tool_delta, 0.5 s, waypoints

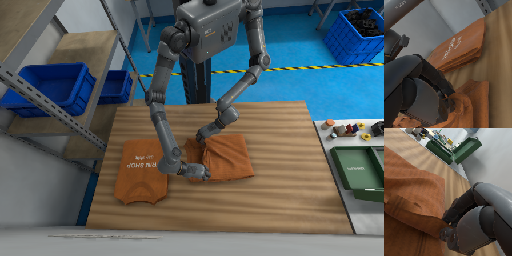R -10 895 222, 31 95 -4, 94 -31 -16, 1, tips 18 44 121, 25 61 126, 6 61 126, -13 51 121. L -16 891 416, -29 95 -15, 84 33 43, 0, tips 17 -45 120, 25 -61 125, 6 -60 125, -13 -53 121. Base. Camera 957, -7 87 48, 100 8 0

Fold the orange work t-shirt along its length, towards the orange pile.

R496481507502501496499t505531482i498472487m500485492r500500500 L507491515496501503500t505471483i498526488m500514494r500500500 B500500500
